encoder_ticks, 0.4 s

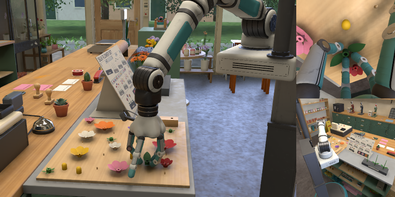R joints -76 64 70 0 46 -130, 221 637 24, 0 0 -100, -90 -44 0, 25, tips 0 -21 147, 111 -36 131, 12 17 147, -12 17 147, -113 -36 130. Torso joints 822. Base. Camera -220 1408 484, 47 -83 -29, -87 -50 1
1185,2773,2847,2048,2567,563,25,0,-21,147,111,-36,131,12,17,147,-12,17,147,-113,-36,130,822,0,0,2048

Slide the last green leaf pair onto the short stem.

1186,2775,2846,2049,2567,562,12,0,-12,144,112,-36,130,7,11,145,-8,11,145,-112,-36,131,822,0,0,2048
